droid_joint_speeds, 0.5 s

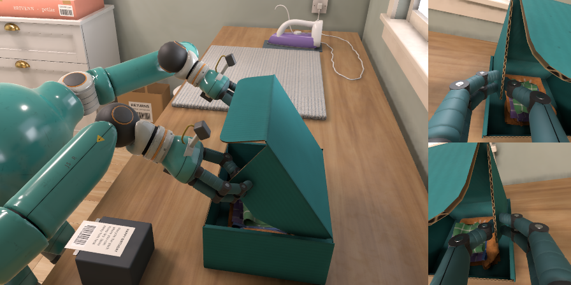R joints 126 73 -59 117 56 -77 164, 651 -124 973, 85 17 -50, 12 -98 -13, 0, tips 0 -9 145, 12 6 145, -12 7 146. L joints 120 73 -51 121 -128 89 -12, 634 162 973, 87 -4 -50, 3 -99 13, 0, tips 0 8 144, 12 -7 145, -12 -8 145. Torso joints 233. Base. Camera 726 -640 1382, -20 83 -53, 97 23 0

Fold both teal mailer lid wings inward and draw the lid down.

[-0.19, 0.16, 0.05, 0.19, -0.08, 0.24, 0.05, 1.00, 0.000, 0.001, -0.002, 0.000, 0.003, 0.003, 0.000, 0.000, 0.000, -0.20, 0.16, 0.05, 0.22, -0.11, -0.23, 0.08, 1.00, 0.000, 0.000, 0.000, 0.000, 0.000, 0.000, 0.000, 0.000, 0.000, 0.000, 0.000, 0.000, 0.000]
